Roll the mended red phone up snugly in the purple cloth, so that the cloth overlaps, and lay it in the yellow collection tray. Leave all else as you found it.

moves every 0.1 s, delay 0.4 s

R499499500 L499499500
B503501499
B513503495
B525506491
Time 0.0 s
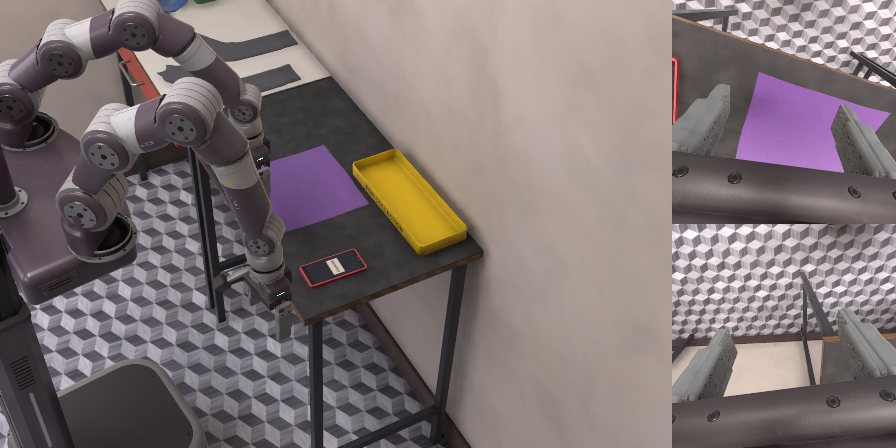C545 R475855538500600500444500583094e448734545 L461854634500600500443500582094e411748634

B537509487
B547512483
B554513480
B558514479
B560515478
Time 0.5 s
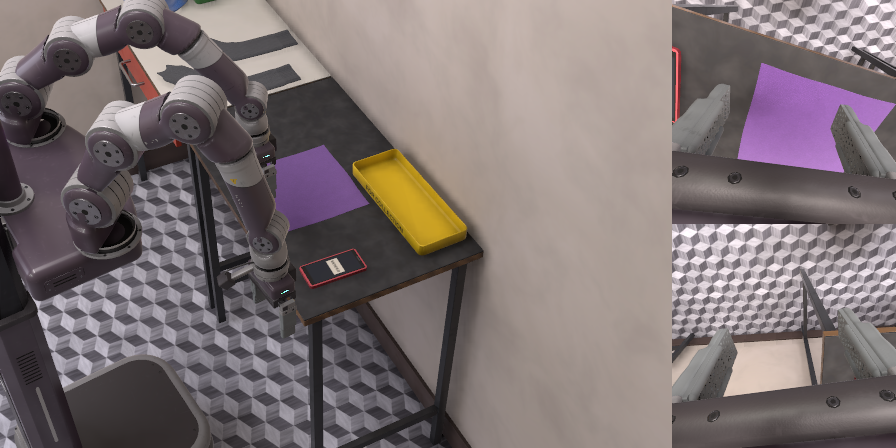C545 R479855542500600500446500584094e453734551 L468854638501600500445500584094e419748641

B558514479
L498499500 B553513481
B547511483
B537509486
B526506491
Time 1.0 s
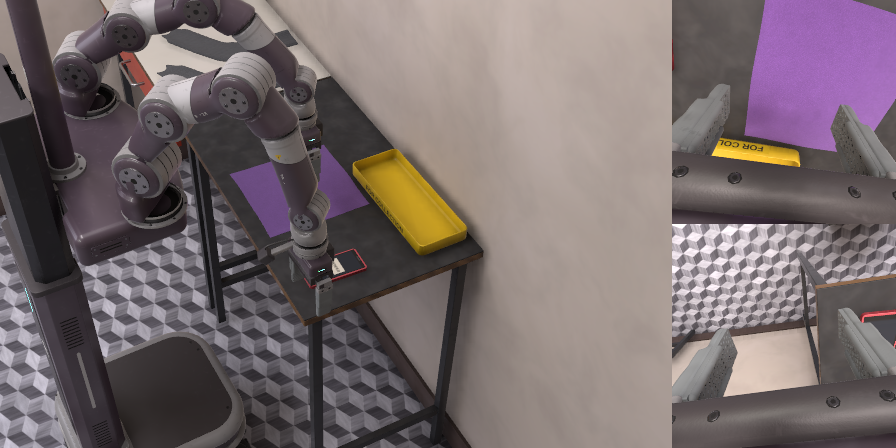C545 R498855556499600500453500588094e472734566 L494855653500600500452500588094e444748659

B513504496
hold
hold
hold
hold
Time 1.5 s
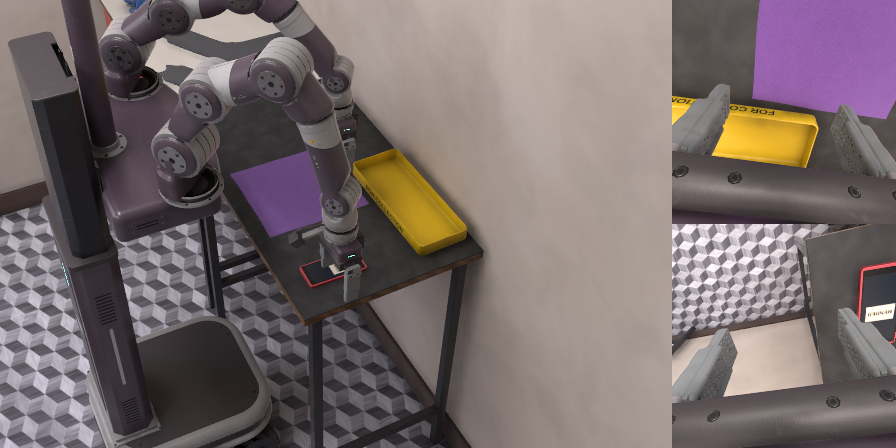C545 R509855564499600500457500590094e483733574 L510855661500600500456500590094e459748668

hold
hold
hold
hold
R494491512 L487494509500503500494
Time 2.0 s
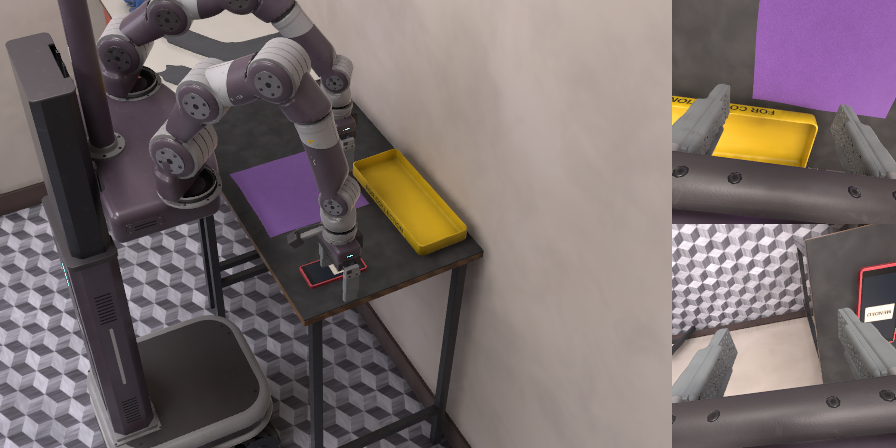C545 R509855563499600500457500590094e483734575 L509855660500600500456500590094e460748668

R491483525 L476489520500507500487
R487476535 L467485528500509500500
R485473540 L462483531500510500492
R485473540 L460482531500511500500
R485474540501501500500 L460482531500511501492
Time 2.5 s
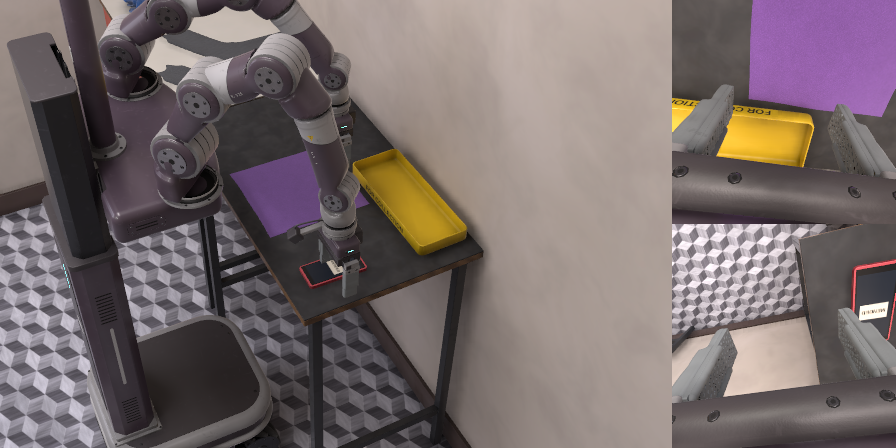C545 R507852568499600500457500590094e480730579 L504852664500600500460500592081e457744671

R485473541 L460482531500511501500
R485474540 L461482531500511501492
R487478533501500500500 L460483532501512501500
R490483524 L461483532501512501493
R494491513 L461482531501511501500
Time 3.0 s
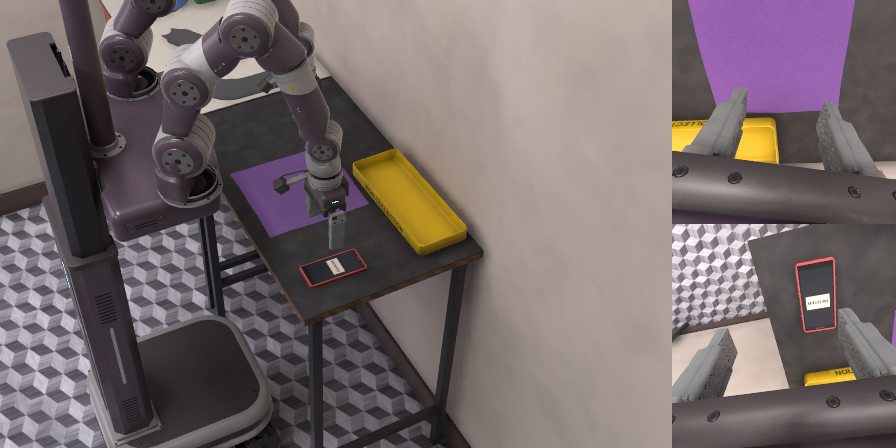C545 R500838589500600499458501591094e466719592 L485843681501600499479501598065e443729680

R498497505 L461482530500511501492
L461483531500511501500
R499499500 L463484530501510501496
L468486525501509501500
L475489519501507501500
